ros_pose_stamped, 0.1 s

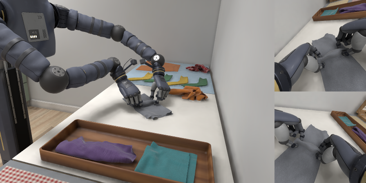R 551 101 14, 23 24 -94, 74 -67 1, 5, tips 17 33 122, 16 62 123, 6 43 69, -10 40 61, -21 39 55. L 615 168 14, -23 -23 -95, -70 72 0, 7, tips 17 -31 123, 16 -63 124, 6 -44 69, -10 -40 61, -21 -40 55. Base. Camera 780 -745 401, -25 91 -34, 96 28 4
right_pose: {position: {x: 0.5507, y: 0.1009, z: 0.0140}, orientation: {x: -0.900, y: -0.401, z: -0.155, w: 0.064}}
right_gripper: {position: 0.0048}
right_thumb: {thumb_x: 0.0169, thumb_y: 0.0327, thumb_z: 0.1224}
right_index: {index_x: 0.0165, index_y: 0.0618, index_z: 0.1234}
right_middle: {middle_x: 0.0063, middle_y: 0.0432, middle_z: 0.0691}
right_ring: {ring_x: -0.0096, ring_y: 0.0399, ring_z: 0.0613}
right_little: {little_x: -0.0206, little_y: 0.0393, little_z: 0.0553}
left_pose: {position: {x: 0.6153, y: 0.1681, z: 0.0138}, orientation: {x: 0.370, y: -0.914, z: 0.064, w: 0.152}}
left_gripper: {position: 0.0072}
left_thumb: {thumb_x: 0.0166, thumb_y: -0.0310, thumb_z: 0.1227}
left_index: {index_x: 0.0164, index_y: -0.0627, index_z: 0.1239}
left_middle: {middle_x: 0.0063, middle_y: -0.0436, middle_z: 0.0689}
left_ring: {ring_x: -0.0095, ring_y: -0.0403, ring_z: 0.0615}
left_little: {little_x: -0.0206, little_y: -0.0399, little_z: 0.0550}
base: {forward: 0.0000, left: 0.0000, turn_left: 0.000}

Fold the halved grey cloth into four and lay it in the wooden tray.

right_pose: {position: {x: 0.5506, y: 0.1007, z: 0.0114}, orientation: {x: -0.901, y: -0.402, z: -0.153, w: 0.063}}
right_gripper: {position: 0.0168}
right_thumb: {thumb_x: 0.0149, thumb_y: 0.0217, thumb_z: 0.1244}
right_index: {index_x: 0.0155, index_y: 0.0718, index_z: 0.1254}
right_middle: {middle_x: 0.0062, middle_y: 0.0432, middle_z: 0.0709}
right_ring: {ring_x: -0.0095, ring_y: 0.0409, ring_z: 0.0653}
right_little: {little_x: -0.0206, little_y: 0.0392, little_z: 0.0566}
left_pose: {position: {x: 0.6158, y: 0.1681, z: 0.0122}, orientation: {x: 0.370, y: -0.914, z: 0.064, w: 0.152}}
left_gripper: {position: 0.0174}
left_thumb: {thumb_x: 0.0156, thumb_y: -0.0220, thumb_z: 0.1237}
left_index: {index_x: 0.0154, index_y: -0.0717, index_z: 0.1249}
left_middle: {middle_x: 0.0063, middle_y: -0.0437, middle_z: 0.0707}
left_ring: {ring_x: -0.0096, ring_y: -0.0403, ring_z: 0.0631}
left_little: {little_x: -0.0206, little_y: -0.0389, little_z: 0.0590}
